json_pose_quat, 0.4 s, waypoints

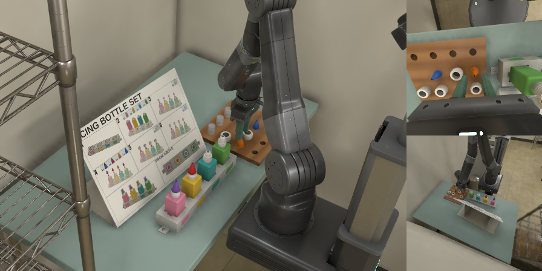R 325 -259 75, 0 0 -100, 2 100 0, 32. Base. Camera -210 1024 1242, 35 -67 -65, -86 -51 6
{"arm": {"position": [0.325, -0.259, 0.075], "rotation": [0.002, 0.009, 1.000, 0.000], "gripper": 0.032}, "base": [0.000, 0.000, 0.000]}

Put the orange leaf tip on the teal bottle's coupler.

{"arm": {"position": [0.325, -0.258, 0.033], "rotation": [0.002, 0.009, 1.000, -0.001]}}
